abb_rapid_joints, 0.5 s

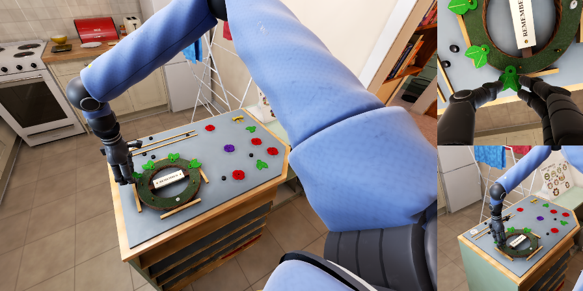R joints 112 12 -122 105 -59 13 16, 714 38 93, 1 0 -100, -96 27 -1, 28, tips 0 -25 177, 15 26 179, -15 26 179. Torso joints 660. Base. Camera 130 -43 682, 65 -35 -68, -48 -88 0
MoveAbsJ [112.2,12.3,-122.3,104.8,-58.7,13.5,16.1], vmax, fine, tool0;
g_MoveTo 28.4;
Set_thumb [0.0,-24.6,177.2];
Set_index [15.2,26.5,178.8];
Set_middle [-15.2,26.1,178.5];
Set_torso [660.4];
Set_base [0.0,0.0,0.0];

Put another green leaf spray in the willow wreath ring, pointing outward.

MoveAbsJ [111.9,11.6,-122.2,105.4,-58.1,13.3,14.9], vmax, fine, tool0;
g_MoveTo 13.5;
Set_thumb [0.0,-11.1,172.4];
Set_index [15.2,15.1,175.7];
Set_middle [-15.2,15.7,175.6];
